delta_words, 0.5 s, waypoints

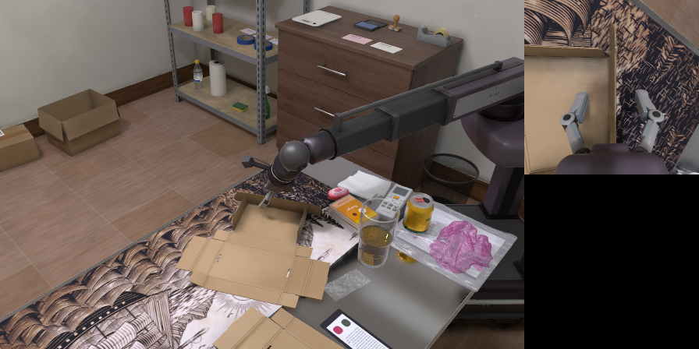R 4 801 1032, -37 88 30, 23 -23 95, 56. Camera 844, 0 58 82, 100 0 0

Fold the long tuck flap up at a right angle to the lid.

R up 59 close 1
